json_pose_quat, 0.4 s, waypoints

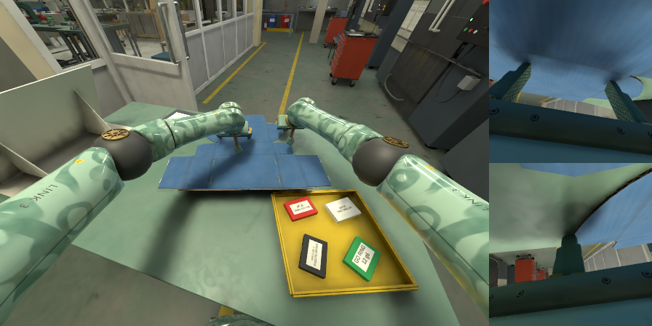R 810 -188 16, 66 0 -75, -1 100 -1, 0. L 749 42 18, 62 1 -78, -1 100 0, 110. Base. Head 0 46. Camera 180 0 440, 70 0 -72, 0 -100 0
{"right": {"position": [0.810, -0.188, 0.016], "rotation": [0.355, -0.007, 0.935, -0.002], "gripper": 0.000}, "left": {"position": [0.749, 0.042, 0.018], "rotation": [0.330, -0.006, 0.944, 0.001], "gripper": 0.110}, "base": [0.000, 0.000, 0.000], "head": [-0.001, 0.803]}

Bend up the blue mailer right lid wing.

{"right": {"position": [0.811, -0.179, 0.014], "rotation": [0.354, -0.007, 0.935, -0.001], "gripper": 0.004}, "left": {"position": [0.748, 0.042, 0.009], "rotation": [0.322, -0.005, 0.947, -0.003]}, "base": [0.000, 0.000, -0.001], "head": [0.001, 0.803]}
